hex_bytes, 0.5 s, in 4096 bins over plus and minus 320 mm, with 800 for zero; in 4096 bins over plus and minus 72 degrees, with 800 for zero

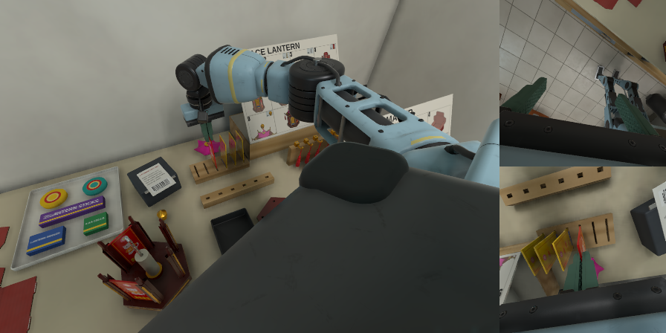R -131 458 567, 3 100 2, -90 4 -43, 2. L -434 247 -215, -1 100 0, 71 0 71, 110. Base. Head -45 46. Camera 1394, 0 72 69, 100 0 0

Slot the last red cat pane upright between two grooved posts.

9DF9266367EC80280DFFF800800800800800800000800800800800800
